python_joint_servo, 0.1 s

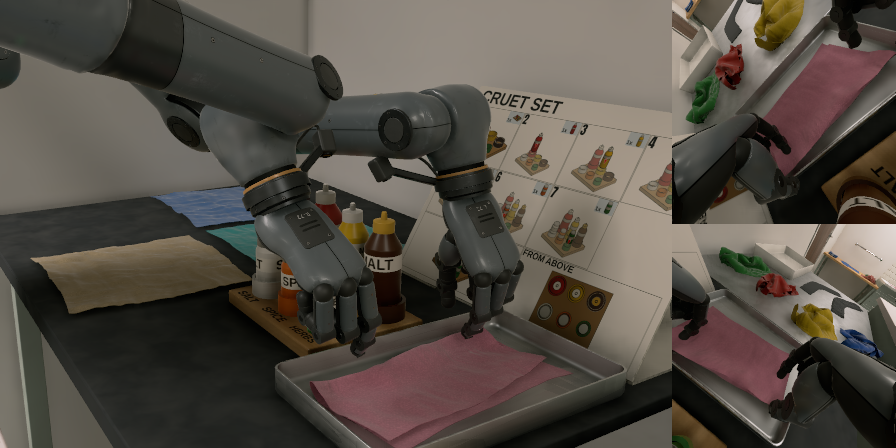R joints 77 28 -88 84 -129 75 -62, 537 42 73, -3 20 -98, 83 -54 -13, 18, tips 17 22 124, 26 71 125, 6 43 75, -13 40 67. L joints 34 23 -25 75 34 -79 -18, 635 213 45, -18 31 -93, -72 61 34, 19, tips 17 -22 123, 26 -71 125, 6 -44 75, -13 -41 67. Torso joints 709. Base. Camera 750 -622 390, -29 91 -28, 95 31 1
right.servo_j([1.353, 0.483, -1.538, 1.463, -2.244, 1.311, -1.084])
right.gripper.move(0.018)
right.move_thumb(0.017, 0.022, 0.124)
right.move_index(0.026, 0.071, 0.125)
right.move_middle(0.006, 0.043, 0.075)
right.move_ring(-0.013, 0.040, 0.067)
left.servo_j([0.592, 0.406, -0.434, 1.310, 0.590, -1.376, -0.307])
left.gripper.move(0.019)
left.move_thumb(0.017, -0.022, 0.123)
left.move_index(0.026, -0.071, 0.125)
left.move_middle(0.006, -0.044, 0.075)
left.move_ring(-0.013, -0.041, 0.067)
torso.move(0.709)
base.move(0.000, 0.000, 0.000)

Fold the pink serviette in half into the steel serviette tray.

right.move_index(0.025, 0.071, 0.125)
left.servo_j([0.596, 0.398, -0.426, 1.300, 0.591, -1.333, -0.313])
left.gripper.move(0.022)
left.move_thumb(0.017, -0.021, 0.123)
left.move_index(0.026, -0.073, 0.125)
